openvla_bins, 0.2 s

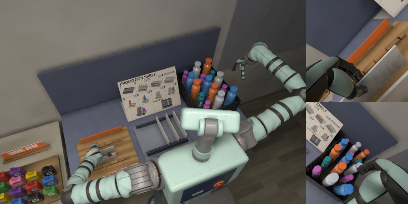R 483 -161 1278, 3 79 61, -28 -58 76, 81, tips 13 -10 103, 18 89 104, 3 90 105. L -342 310 1395, -2 56 83, 40 76 -51, 13, tips 13 -26 105, 20 -52 105, 6 -52 106. Base. Camera 1348, -1 -62 -79

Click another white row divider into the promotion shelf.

128 128 128 128 128 128 255 128 128 128 128 128 128 128 128 128 128 129 130 128 128 128 43 128 128 128 128 128 128 128 128 128 128 128 128
